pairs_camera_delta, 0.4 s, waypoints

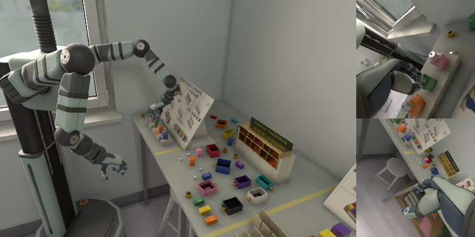R -243 213 902, -3 89 45, 82 -24 51, 48, tips 13 9 105, 20 69 105, 6 70 105, -8 33 55. L -126 -6 1371, -3 89 46, 100 -2 9, 10, tips 12 -28 104, 20 -52 105, 5 -49 104, -8 -34 52. Base. Camera 708, 2 -89 -46

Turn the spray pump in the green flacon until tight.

R: position x=+0 y=+1 z=-1 rotation rx=+0.1 ry=+0.0 rz=+0.0 grip=+1 thumb thumb_x=+0 thumb_y=+0 thumb_z=+0 index index_x=+0 index_y=-1 index_z=+0 middle middle_x=+0 middle_y=+0 middle_z=+0 ring ring_x=+0 ring_y=+0 ring_z=+0 | L: position x=-1 y=+0 z=-2 rotation rx=-0.9 ry=+34.0 rz=+17.7 grip=-10 thumb thumb_x=+1 thumb_y=-8 thumb_z=-2 index index_x=-1 index_y=+7 index_z=-2 middle middle_x=+0 middle_y=+1 middle_z=+0 ring ring_x=+0 ring_y=+0 ring_z=-3 | base forward=+0 left=+0 turn_left=+0.0
